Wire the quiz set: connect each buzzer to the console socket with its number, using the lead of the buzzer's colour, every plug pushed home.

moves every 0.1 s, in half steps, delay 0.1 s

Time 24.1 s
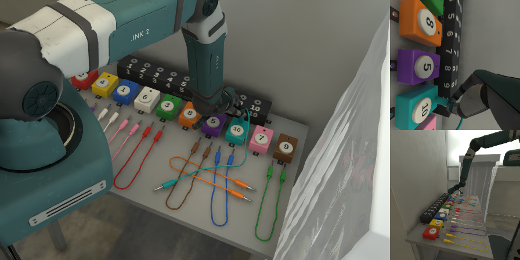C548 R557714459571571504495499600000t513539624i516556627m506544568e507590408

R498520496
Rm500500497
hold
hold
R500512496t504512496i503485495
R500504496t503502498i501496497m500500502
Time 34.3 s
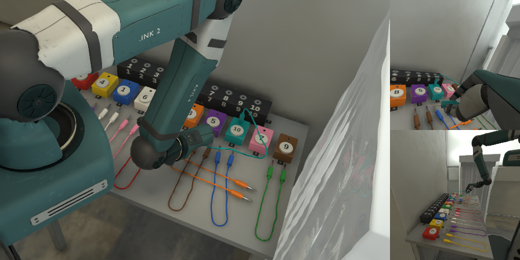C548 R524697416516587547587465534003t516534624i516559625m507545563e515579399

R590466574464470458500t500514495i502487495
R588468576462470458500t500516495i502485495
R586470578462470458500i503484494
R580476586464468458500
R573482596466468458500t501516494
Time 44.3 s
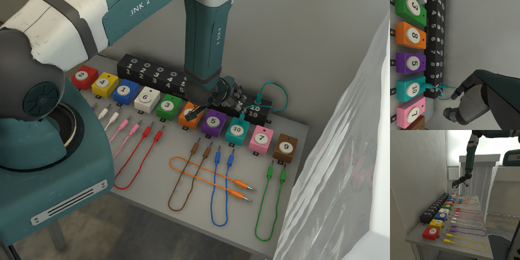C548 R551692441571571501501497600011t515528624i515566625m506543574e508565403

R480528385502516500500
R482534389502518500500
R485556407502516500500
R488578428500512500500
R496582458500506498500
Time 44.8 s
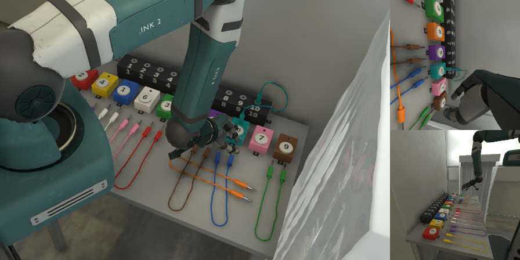C548 R545701413570571492516495599011t515529624i515566625m506543574e517575396

R499578484
R500564496500502500500
R500548498
R500524500
R498508500
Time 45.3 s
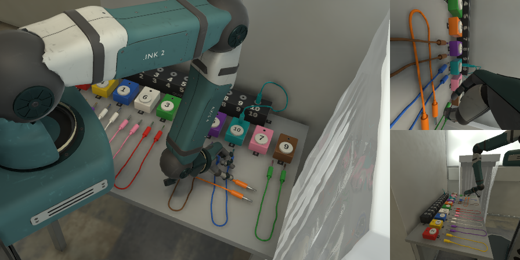C548 R545720407570571490519495598011t515529624i515566625m506543574e519595394

hold
R500500500500500500500
R504502500
R518508497500504500500
R534518494500506500500
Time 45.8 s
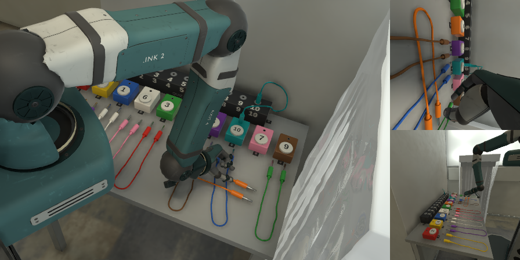C548 R545722407570571490520495598011t515529624i515566625m506543574e519596394

R540530494500506500500
R536536494500506500500
R522536495500504500500
R508530498
R500518500
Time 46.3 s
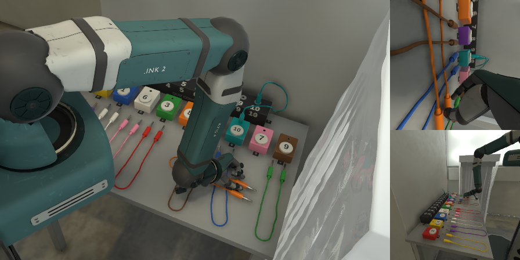C548 R553730405569571486525495597011t515529624i515566625m506543574e521603390

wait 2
Rt503499500
Rt503504500i500496500
Rt502504500
Ri500496500
Rt502504500i500495500
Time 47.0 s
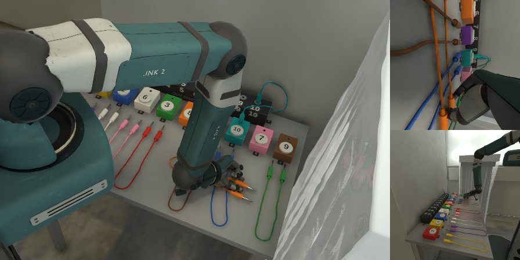C548 R553731405570571486524495597008t513530624i515563625m506543574e520605389

Rt502504500
Rt502504500i500495500
Rt502502499i500497499
Rt503508498i502491497m500500498
Rt503514495i502485494m500500497
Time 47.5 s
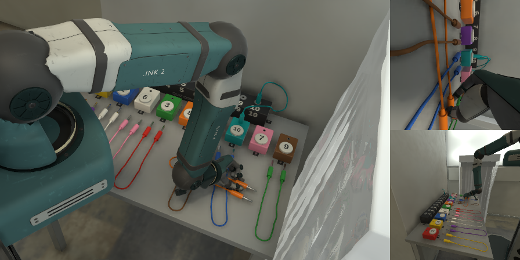C548 R553731405570570486524495597005t513532624i515560626m506543574e520605389

Rt503516495i503484494m500500497
Rt503516495m500500497
Rm500500497
Rm500500497
Rm500500497
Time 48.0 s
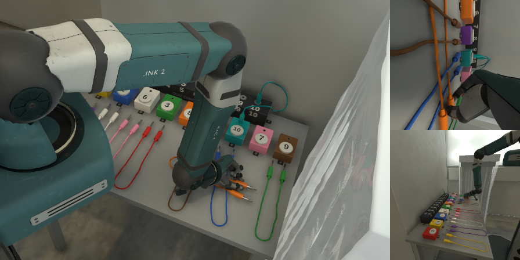C548 R553731406570570486524495597002t513534624i516558625m506544570e520605389

hold
R498498500m500500497
R498480500
R498456500502502502500t503513496i502488496m500500497
R494432502508506506500t502508498i500493498m500500497
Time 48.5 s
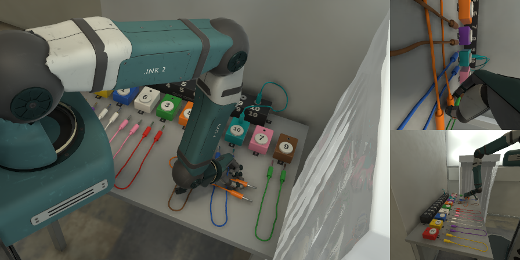C548 R553728406569571486525495597003t513534624i516558625m506544566e521603390

R486416505519512511500t502506498i500494498m500501498
R461416516529514519500t502508498i500492498
R435426525535516524500t503510497i502490497
R421448530539516528500t503512496i502489496
R414470532542516530500t502514496i502487495
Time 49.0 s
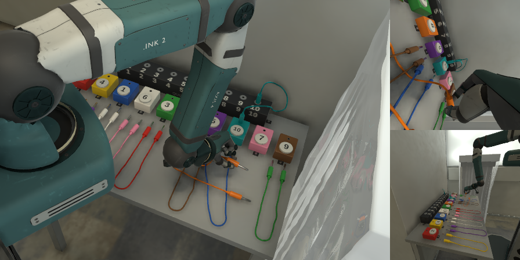C548 R542708410556583497538478590004t514533624i516558625m506545563e520584394

R414484534542514532500t502515495i502486495
R418490534542514534500t502516495i502486495
R422492536540514536500t503516495
R426492542538514538500
R439494555536512538500
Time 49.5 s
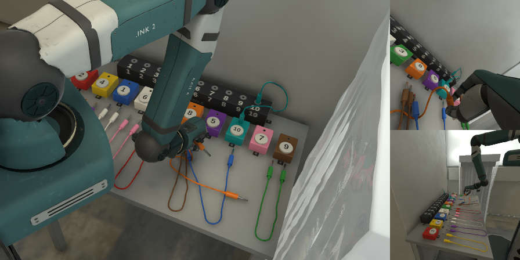C548 R519705420529593524559463571003t513534624i516558625m506545563e511582404

R455494568536512538500
R478494581536516540500
R501494590534520542500
R519496597532522542500
R529496601530522541500
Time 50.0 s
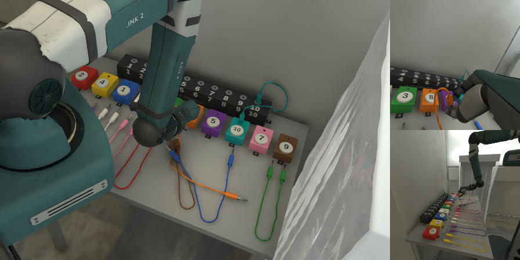C548 R512703441501586552582470549003t513534624i516558625m506545563e501582412

R535496602528520539500
R537498602524518533500
R536508588515510521500
R532518571506504510500
R522530543
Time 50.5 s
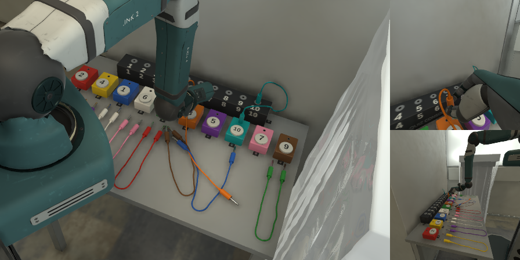C548 R520703469487571569594487531003t513534624i516558625m506545563e497583415

R511534517
R504524502
Rt503513496i502488496m500501499
R502500498t502508498i501493498
Rt502506498i501494498
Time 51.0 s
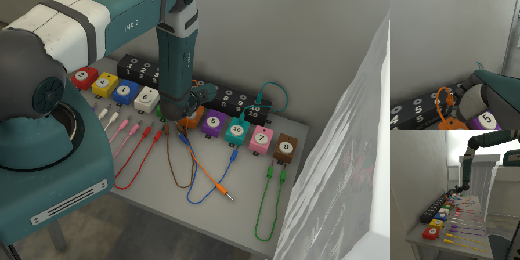C548 R522709473487571569594488531003t513534624i516558625m507545563e496590415

R502500500502502500500
R500506500504504504500t502507498m500499501
R500514498506506508500i501494498
R500514498506506506500
R500512498
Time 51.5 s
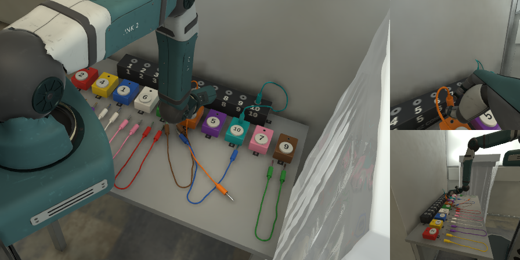C548 R522711473486568572596490528004t514533624i516558625m507545563e496592415

R500512500500500500500
R500514500
hold
hold
hold
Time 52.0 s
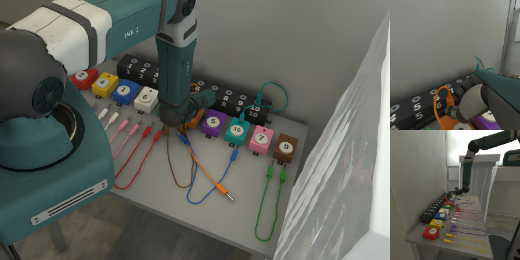C548 R522713473486568572596490528004t514533624i516558625m507545563e496596415

R500502500t502511497i501491497
R500504500500500498500
R500508500
R500512500t502511497i502490497
R500514500
R500514498
